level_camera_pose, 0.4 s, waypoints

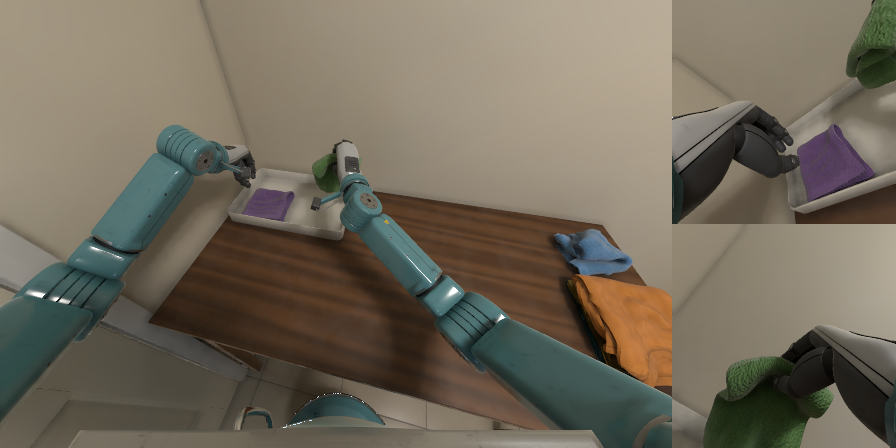R 0 342 537, -25 53 81, 13 -81 57, 6, tips 15 37 123, 20 58 126, 4 59 125. L -239 381 499, 1 98 20, -4 21 -98, 16, tips 15 -31 124, 21 -62 125, 4 -62 125. Base. Head 0 49. Camera 1353, 0 75 66, 100 0 0
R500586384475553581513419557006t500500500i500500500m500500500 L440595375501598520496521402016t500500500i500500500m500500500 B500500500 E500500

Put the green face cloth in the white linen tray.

R493588393475556579513421560000t501516494i500487495m500494497 L440595375501598520496520402016t500501500 E501500
